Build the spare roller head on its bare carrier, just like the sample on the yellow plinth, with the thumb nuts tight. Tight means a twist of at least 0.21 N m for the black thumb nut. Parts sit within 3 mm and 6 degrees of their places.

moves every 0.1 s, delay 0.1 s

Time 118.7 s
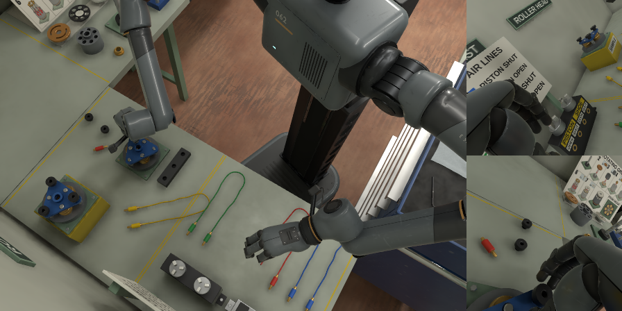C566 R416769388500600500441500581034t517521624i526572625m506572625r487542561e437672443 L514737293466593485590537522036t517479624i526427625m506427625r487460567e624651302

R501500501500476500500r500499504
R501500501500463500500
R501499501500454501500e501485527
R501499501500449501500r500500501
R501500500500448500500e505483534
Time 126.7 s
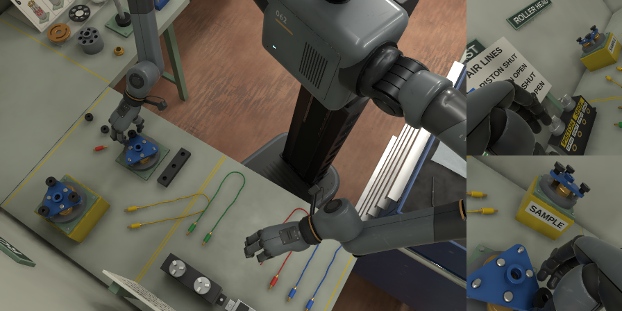C566 R417770388499600501431500428035t517521623i526573624m506572625r487540567e441659468 L514737293466593485590537522036t517479624i526427625m506427625r487460567e624651302

R500500502500449499500
R499501503500449499500
R499500502500449499500
R500500501500449499500
R499500500500449500500
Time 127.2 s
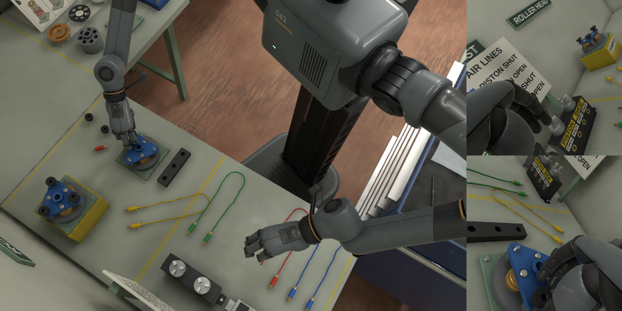C566 R417770389499600501529501404035t517521623i526572624m506572625r487540567e442667469 L514737293466593485590537522036t517479624i526427625m506427625r487460567e624651302

R499500499500449500500
R499500499500449499500
R499500499501449499500
R499501499501450500500
R499500499501450500500
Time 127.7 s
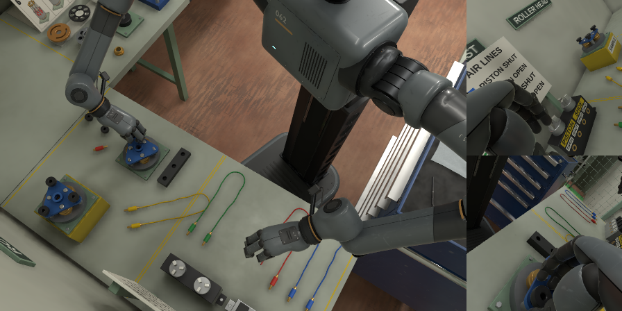C566 R417770389500600500595500470035t517521623i526573624m506572624r487540567e438674447 L514737293466593485590537522036t517479624i526427625m506427625r487460567e624651302

R500500499501449500500
R499500499501449501500t500501500m500499500
R499500499501455501500t500507500i499495500m500493500
R499499499501464500500t500512500i499489500m500489500
R499500500501477500500t500505500i499494500m500499500
